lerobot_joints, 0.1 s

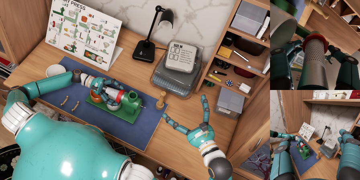R joints 12 65 72 136 122 -65 80, 312 -285 515, 66 75 -7, 74 -64 20, 126, tips 0 -75 146, 12 74 147, -12 74 147. L joints 42 45 -34 92 141 -53 117, 460 36 135, 1 -100 0, 51 0 86, 72, tips 0 45 145, 12 -44 147, -12 -44 147. Torso joints 437. Base. Camera -273 -296 1442, 51 18 -84, 44 -89 8
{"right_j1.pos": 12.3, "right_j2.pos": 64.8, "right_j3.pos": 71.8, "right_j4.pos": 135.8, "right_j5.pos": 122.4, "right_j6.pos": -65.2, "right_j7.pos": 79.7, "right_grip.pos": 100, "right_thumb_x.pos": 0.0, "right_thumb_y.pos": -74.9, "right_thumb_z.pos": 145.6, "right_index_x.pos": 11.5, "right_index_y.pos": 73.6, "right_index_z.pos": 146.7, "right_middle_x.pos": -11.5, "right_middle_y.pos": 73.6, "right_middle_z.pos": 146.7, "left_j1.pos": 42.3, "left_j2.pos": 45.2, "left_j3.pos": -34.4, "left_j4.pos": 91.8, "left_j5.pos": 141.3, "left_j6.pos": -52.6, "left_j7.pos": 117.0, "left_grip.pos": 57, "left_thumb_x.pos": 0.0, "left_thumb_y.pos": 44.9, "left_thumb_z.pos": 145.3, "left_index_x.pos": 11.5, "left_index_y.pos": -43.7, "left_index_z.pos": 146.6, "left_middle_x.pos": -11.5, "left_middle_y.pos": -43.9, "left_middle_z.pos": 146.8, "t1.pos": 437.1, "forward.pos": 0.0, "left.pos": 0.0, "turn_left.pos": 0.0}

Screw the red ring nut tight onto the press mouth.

{"right_j1.pos": 12.3, "right_j2.pos": 64.8, "right_j3.pos": 71.8, "right_j4.pos": 135.8, "right_j5.pos": 122.4, "right_j6.pos": -65.2, "right_j7.pos": 79.7, "right_grip.pos": 100, "right_thumb_x.pos": 0.0, "right_thumb_y.pos": -74.9, "right_thumb_z.pos": 145.6, "right_index_x.pos": 11.5, "right_index_y.pos": 73.6, "right_index_z.pos": 146.8, "right_middle_x.pos": -11.5, "right_middle_y.pos": 73.6, "right_middle_z.pos": 146.8, "left_j1.pos": 42.3, "left_j2.pos": 45.4, "left_j3.pos": -34.8, "left_j4.pos": 91.7, "left_j5.pos": 141.6, "left_j6.pos": -52.6, "left_j7.pos": 118.6, "left_grip.pos": 51, "left_thumb_x.pos": 0.0, "left_thumb_y.pos": 42.8, "left_thumb_z.pos": 145.8, "left_index_x.pos": 11.5, "left_index_y.pos": -38.7, "left_index_z.pos": 146.6, "left_middle_x.pos": -11.5, "left_middle_y.pos": -38.4, "left_middle_z.pos": 146.8, "t1.pos": 437.1, "forward.pos": -0.2, "left.pos": -0.2, "turn_left.pos": 0.0}
